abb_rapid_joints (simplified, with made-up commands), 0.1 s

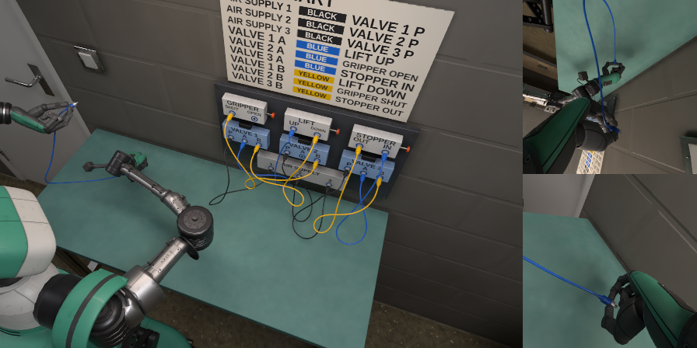R joints 95 20 -86 95 55 -70 54, 551 73 52, -1 -1 -100, 90 43 -1, 0, tips 18 35 106, 19 57 108, 6 44 64, -10 41 57, -22 41 52. L joints 94 79 -49 119 113 -57 -146, 529 197 359, 89 -45 3, 24 54 81, 2, tips 16 -39 125, 24 -60 126, 6 -54 126, -10 -43 56, -22 -42 51. Torso joints 180. Base. Camera -19 -619 1104, 56 21 -80, 34 -94 -1
T_ROB_R: MoveAbsJ [94.9,20.0,-85.8,95.4,54.7,-69.6,54.2], v10, fine, tool0;
T_ROB_R: g_MoveTo 0.5;
T_ROB_R: Set_thumb [17.7,35.3,105.9];
T_ROB_R: Set_index [19.5,57.4,107.6];
T_ROB_R: Set_middle [6.5,44.1,63.8];
T_ROB_R: Set_ring [-9.7,40.5,57.3];
T_ROB_R: Set_little [-21.7,41.0,51.7];
T_ROB_L: MoveAbsJ [94.1,78.6,-49.5,118.5,113.1,-57.2,-145.8], v10, fine, tool0;
T_ROB_L: g_MoveTo 2.2;
T_ROB_L: Set_thumb [15.8,-39.4,124.8];
T_ROB_L: Set_index [24.3,-59.5,126.1];
T_ROB_L: Set_middle [6.0,-53.7,125.6];
T_ROB_L: Set_ring [-10.5,-43.2,55.6];
T_ROB_L: Set_little [-22.1,-42.0,50.7];
Set_torso [179.6];
Set_base [0.0,0.0,0.0];

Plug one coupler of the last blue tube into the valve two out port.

T_ROB_R: MoveAbsJ [96.7,26.4,-82.6,99.7,62.6,-71.3,45.9], v300, fine, tool0;
T_ROB_R: g_MoveTo 0.0;
T_ROB_R: Set_thumb [18.9,43.5,101.9];
T_ROB_R: Set_index [20.5,49.2,103.1];
T_ROB_R: Set_middle [6.5,44.5,62.9];
T_ROB_R: Set_ring [-9.7,41.0,56.9];
T_ROB_R: Set_little [-21.3,41.0,51.7];
T_ROB_L: MoveAbsJ [95.1,77.8,-50.9,120.4,109.7,-55.9,-141.7], v80, fine, tool0;
T_ROB_L: g_MoveTo 0.0;
T_ROB_L: Set_thumb [16.3,-52.0,120.7];
T_ROB_L: Set_index [23.1,-52.6,123.6];
T_ROB_L: Set_middle [5.8,-47.8,122.7];
T_ROB_L: Set_ring [-10.7,-43.5,55.5];
T_ROB_L: Set_little [-21.6,-42.0,50.6];
Set_base [0.0,-0.1,0.0];
